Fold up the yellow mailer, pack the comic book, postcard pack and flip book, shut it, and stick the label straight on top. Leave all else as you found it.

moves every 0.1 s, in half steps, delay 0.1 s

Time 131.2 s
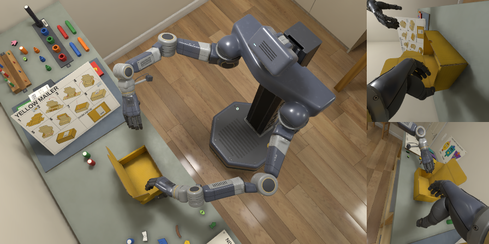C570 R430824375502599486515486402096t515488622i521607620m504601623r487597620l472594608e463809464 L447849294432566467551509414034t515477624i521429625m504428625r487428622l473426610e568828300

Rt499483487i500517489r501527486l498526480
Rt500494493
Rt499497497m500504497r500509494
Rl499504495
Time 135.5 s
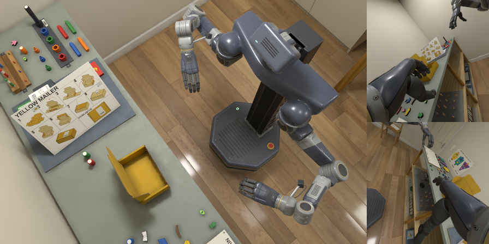C570 R494817423502599486516486402096t515463607i521630607m504630608r488631605l470624585e496819514 L551825296449582527572557461049t514485624i521421625m504421625r487421622l473418610e645835312

R500456502e500456500 L500456502e500456500
R500466502e502464502 L500464502e500460502
R502478502e504476502 L502478502e500474504
hold
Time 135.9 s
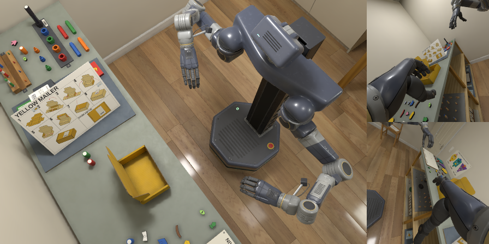C570 R494807423502599486515486402096t515463607i521630607m504630608r488631605l470624585e495809514 L551815297449582527572557461049t514485624i521421625m504421625r487421622l473418610e645825312

hold
hold
hold
hold
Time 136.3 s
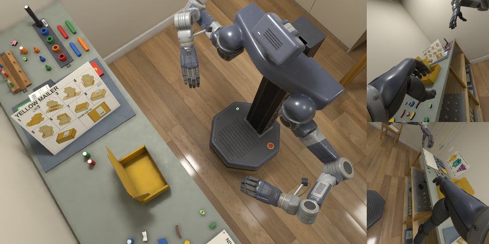C570 R494807423502599486515486402096t515463607i521630607m504630608r488631605l470624585e496808514 L551814296449582527572557461049t514485624i521421625m504421625r487421622l473418610e645824313

B501498501
B502493504
R500500502 B505484508
B508475512
B511467516
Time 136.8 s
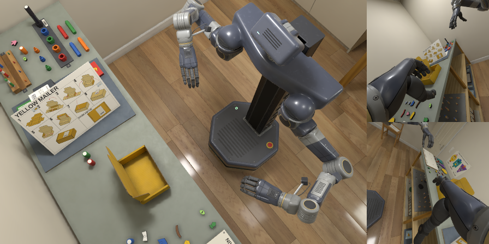C570 R493806423502599487517487402096t515463607i521630607m504630608r488631605l470624585e492808515 L551814297449582526572558462049t514485624i521421625m504421625r487421622l473418610e643824315

B514461520
B517454523
B518449526
B520444528
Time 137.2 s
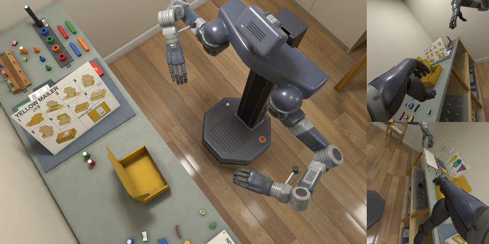C570 R479806428503599486521486403096t515463607i521630607m504630608r488631605l470624585e472808519 L544814305448582524574557465049t514485624i521421625m504421625r487421622l473418610e635824328

B522440530
B523437532
B523435533
B523435533
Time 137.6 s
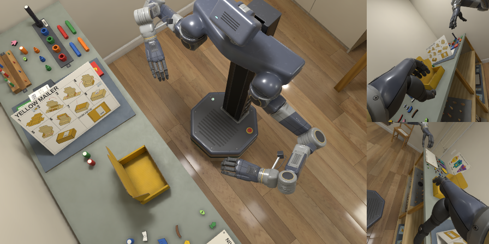C570 R454806433504599487531486406096t515463607i521630607m504630608r488631605l470624584e440808523 L530814317446582518577557473049t514485624i521421625m504421625r487421622l473418610e620824348

B524435533
B523436532
B522438531
B521442529
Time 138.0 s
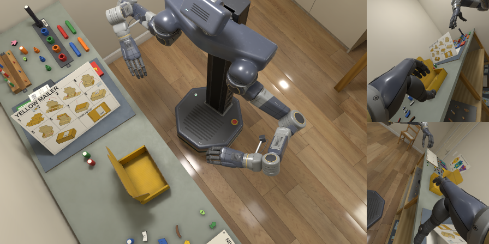C570 R427806437506599487540486410096t515463607i521630607m504630608r488631605l470624584e405808524 L515814329444582513580557481049t514485624i521421625m504421625r487421622l473418610e601824369

B519447527
B517452525
B515458522
B512465518
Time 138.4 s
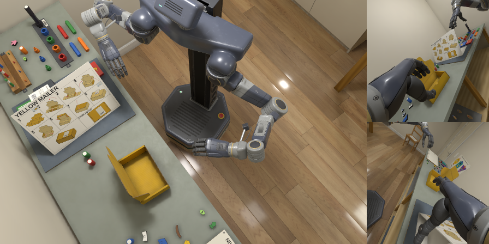C570 R405807437507599488548486413096t515463607i521630607m504630608r488631605l470624584e376808523 L501814337443582508581557487049t514485624i521421625m504421625r487421622l473418610e584824384

B509472514
B507480510
B504488506
hold
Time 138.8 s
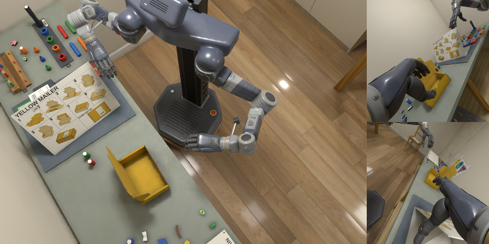C570 R393807437508599488552486416096t515463607i521630607m504630608r488631605l470624584e360808521 L493814341443582505582557491049t514485624i521421625m504421625r487421622l473418610e575824392

hold
hold
hold
hold
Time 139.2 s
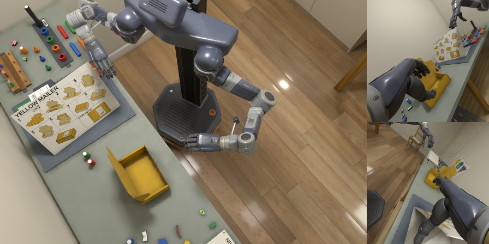C570 R393806436507599488552486416096t515463607i521630607m504630608r488631605l470624584e359808521 L494814341443582505581557491049t514485624i521421625m504421625r487421622l473418610e574824392

hold
Re508484516
Re523458538
Re533440548
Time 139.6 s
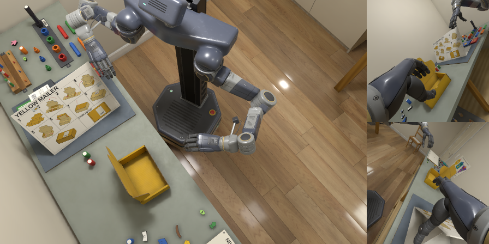C570 R392807436507599488552486416096t515463607i521630607m504630608r488631605l470624584e360807522 L493814341443582505582557491049t514485624i521421625m504421625r487421622l473418610e574824392

Re539436547
Re541438543
Re536446531
hold
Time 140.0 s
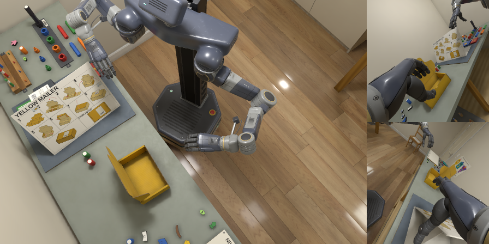C570 R393806436507599488552486416096t515463607i521630607m504630608r488631605l470624584e368793532 L494814341443582505581557491049t514485624i521421625m504421625r487421622l473418610e574824392

hold
hold
hold
hold
R490498498t500501500i500499501e488510490
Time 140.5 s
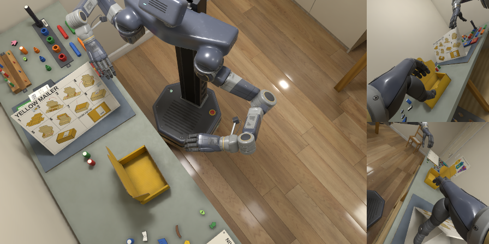C570 R393806436507599488552486416096t515463607i521630607m504630608r488631605l470624584e370790533 L493814341443582505582557491049t514485624i521421625m504421625r487421622l473418610e574824392

R472496490m500499500r500498501l500500501e470526472
R448492483t500503502i500498502m500498501e453540453
R426488475502498502500t500503503i500497503m500497503r500497503l500499502e443546437
R408486473t500502502i500499501m500499501r500498502l500499501
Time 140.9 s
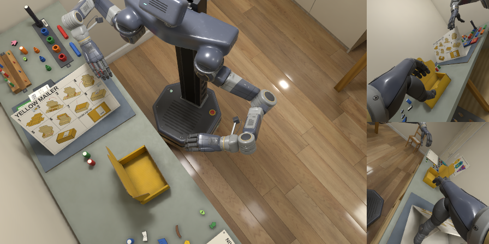C570 R388806435507599488552486416096t515464607i521629607m504630608r488630605l470624585e364795528 L494814341443582505581557491049t514485624i521421625m504421625r487421622l473418610e574824392

R400484475502498502500t500501501i500497502m500498502r500498502l501499502
R396480482502498504500i500499501m500499500r500498502l501499502
R396480490502498504500t500504503i500497502m500498501r500497503l501499502e479478462
R396480502504498504500t500503504i500497503m500497503e486474470
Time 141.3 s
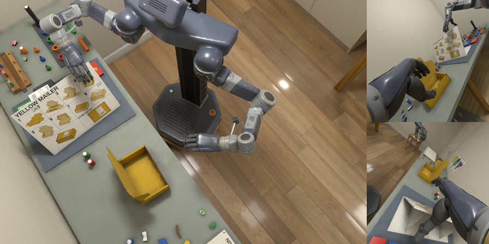C570 R365802429507599490553488416096t515467609i521626610m504627611r488627608l470622587e356797516 L493814341443582505582557491049t514485624i521421625m504421625r487421622l473418610e574824392

R396482518504498504500t500502502i500499501m500499501r500497502l501498502e488472470
R405486537504496504500t500499500i500498502m500498502e494478482
R417492555504496504500t500500499i500499500m501500500r500497502l501498502e500486496
R435508573504496504500t500504502i500497502m500498501e508494516
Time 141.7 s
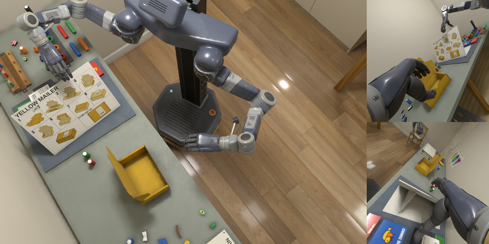C570 R342799432505600493555491417096t515469612i521624612m504625612r488624611l471620590e353792511 L493814341443582505582557491049t514485624i521421625m504421625r487421622l473418610e574824392

R455526585504498504500t500504503i500496504m500495504r500497503l500497503e521494540
R475548582504498504500i500497503l500498502e529508554
R489568572504496504500i500496503r499497502l500497503e527528550
R499586552t500502501i500497502m500497503e525550542 Le500500500
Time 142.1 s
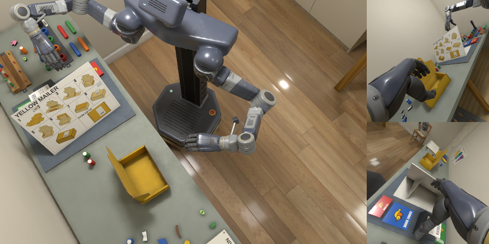C570 R332804449503600496557495418096t515473614i521620615m504621616r488621613l472617593e357792518 L493814341443582505582557491049t514485624i521421625m504421625r487421622l473418610e574824392

R505598534502498502500t500503502i500496503m500496503r500497502l500497502e522562532
R504604516502498502500t500503502e518562522
R504606500502498502500t500504502i500497502m500496502r500497502l500498502e514558512
R504606486t500504502e510558502
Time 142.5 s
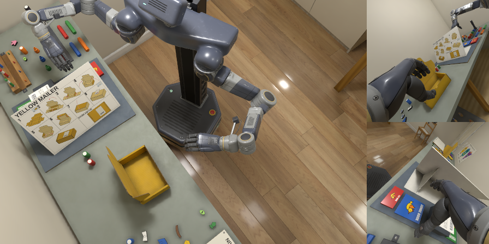C570 R332825457502600498559497419096t515475616i521616618m504617619r488618615l472613595e362804525 L493814341443582505582557491049t514485624i521421625m504421625r487421622l473418610e574824392

R504602478502500502500t500502501i500496501m500499500r500497502l500498502e506554494
R502588478t500499500i500498501m500499501r500498501e504544492
R502572484t500501501m500500501e504536492
R502552494t500506503i500497502m500498501e506528496
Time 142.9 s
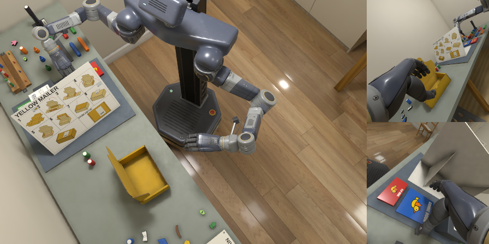C570 R332848453501600499560499420096t515479618i521613620m504615620r487615617l472612597e364816525 L493814341443582505582557491049t514485624i521421625m504421625r487421622l473418610e574824392

R502534500t500502501i501500500m500499500e504518498
R502516502t500505502i500497501m500498501e502508500
Rt500498499i500502499m500501500
Rm500501500
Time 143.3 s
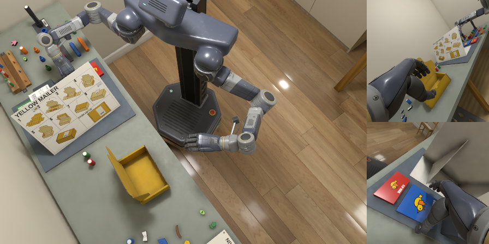C570 R332856452501600499559499420096t515482620i521612621m504613621r488614617l472611597e365820524 L493814341443582505582557491049t514485624i521421625m504421625r487421622l473418610e574824392

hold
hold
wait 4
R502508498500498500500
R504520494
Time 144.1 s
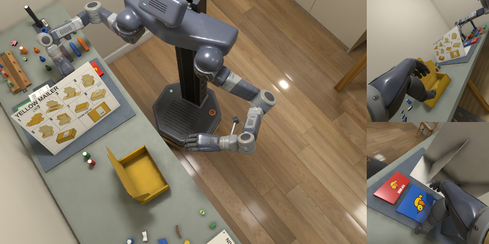C570 R332856452501600499560499420096t515480619i521613620m504614621r488614617l472611597e365820524 L493814341443582505582557491049t514485624i521421625m504421625r487421622l473418610e574824392

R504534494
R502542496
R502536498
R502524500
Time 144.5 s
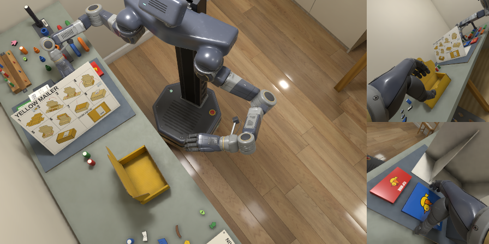C570 R332864450501600499560499420096t515480619i521613620m504614621r488614617l472611597e365824523 L493814341443582505582557491049t514485624i521421625m504421625r487421622l473418610e574824392

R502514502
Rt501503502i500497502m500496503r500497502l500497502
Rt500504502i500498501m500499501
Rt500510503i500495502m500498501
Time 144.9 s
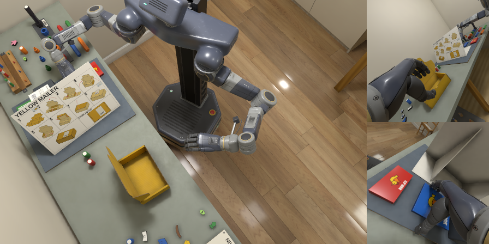C570 R333865450502600497560497420096t515481620i521613620m504614620r488613618l472610598e366826523 L494814342443582505581557491049t514485624i521421625m504421625r487421622l473418610e574824392

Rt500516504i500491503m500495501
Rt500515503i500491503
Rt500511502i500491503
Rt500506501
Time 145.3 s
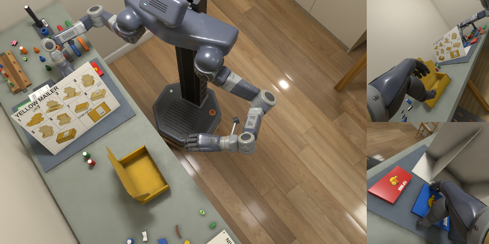C570 R333865450502600497560496420096t515495623i521611621m504612620r488611619l472609599e366826523 L494814341443582505581557491049t514485624i521421625m504421625r487421622l473418610e574824392

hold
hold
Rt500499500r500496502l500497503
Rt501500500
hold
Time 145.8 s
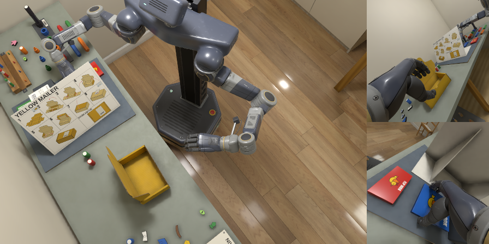C570 R333865450502600497560496420095t515500624i520610621m503612620r488611620l472608599e366826523 L494814341443582505581557491049t514485624i521421625m504421625r487421622l473418610e574824392

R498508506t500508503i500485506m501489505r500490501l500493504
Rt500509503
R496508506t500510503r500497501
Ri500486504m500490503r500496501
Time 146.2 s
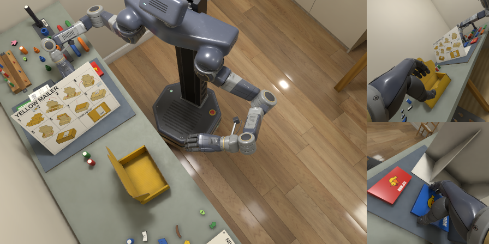C570 R333865449502600496560496420093t515501626i520607623m504610623r488602621l472599605e366826523 L494814341443582505581557491049t514485624i521421625m504421625r487421622l473418610e574824392

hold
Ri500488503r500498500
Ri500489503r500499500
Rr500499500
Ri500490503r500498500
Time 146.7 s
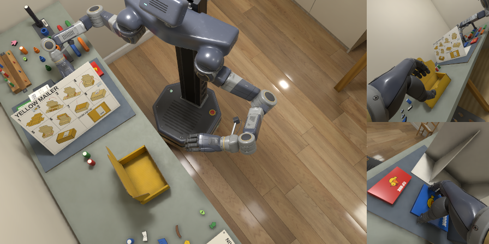C570 R333864449502600497560496420091t515501627i521605624m504610624r488600622l472598606e366826523 L494814341443582505581557491049t514485624i521421625m504421625r487421622l473418610e574824392

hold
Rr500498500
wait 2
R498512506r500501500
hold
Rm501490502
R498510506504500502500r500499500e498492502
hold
